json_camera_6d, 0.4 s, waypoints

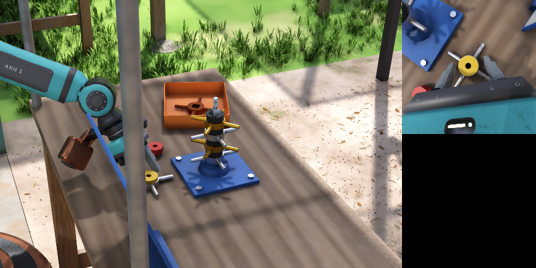R -127 100 1607, 50 83 25, -39 47 -79, 65. Camera 951, 1 -85 -52
{"arm": {"position": [-0.127, 0.100, 1.607], "rotation": [0.774, -0.296, -0.560, -0.390, 0.474, -0.790], "gripper": 0.065}}

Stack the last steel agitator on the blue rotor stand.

{"arm": {"position": [-0.127, 0.107, 1.611], "rotation": [0.773, -0.296, -0.560, -0.390, 0.474, -0.789], "gripper": 0.065}}
